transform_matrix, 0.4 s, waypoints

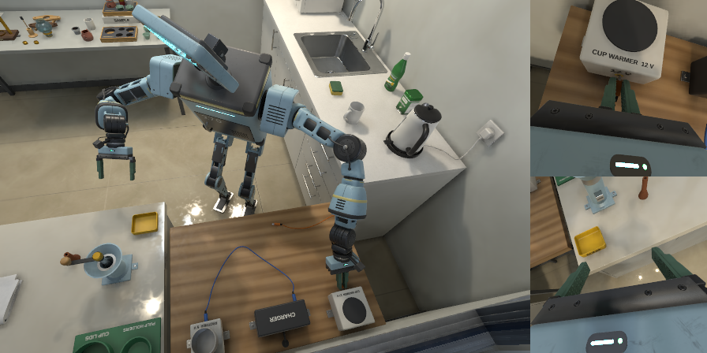R 499 -296 153, 68 20 -70, 29 -96 1, 110. L 582 672 36, 56 32 -77, 50 -86 1, 11. Base. Camera 888 389 1044, -55 -12 -82, -30 95 7
right matrix: 0.668 0.294 0.684 0.499 0.213 -0.956 0.203 -0.296 0.713 0.010 -0.701 0.153; gripper: 0.110
left matrix: 0.662 0.504 0.555 0.582 0.391 -0.864 0.318 0.672 0.640 0.006 -0.769 0.036; gripper: 0.011
base: 0.000 0.000 0.000

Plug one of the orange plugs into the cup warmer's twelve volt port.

right matrix: 0.668 0.294 0.683 0.499 0.213 -0.956 0.203 -0.296 0.713 0.010 -0.701 0.153
left matrix: 0.657 0.503 0.562 0.579 0.387 -0.864 0.321 0.673 0.647 0.007 -0.762 0.039; gripper: 0.000
base: 0.000 0.000 0.001
